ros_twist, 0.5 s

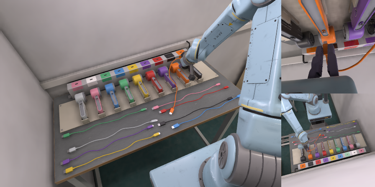R 595 -154 100, 58 1 -82, -1 100 0, 11. Base. Camera 18 260 640, 65 -19 -73, -36 -93 -8

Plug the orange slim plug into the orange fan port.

twist: {linear: {x: 0.001, y: 0.000, z: -0.032}, angular: {x: 0.00, y: 0.02, z: 0.00}}
gripper: {position: 0.000}
cmd_vel: {linear: {x: 0.000, y: 0.000}, angular: {z: 0.000}}
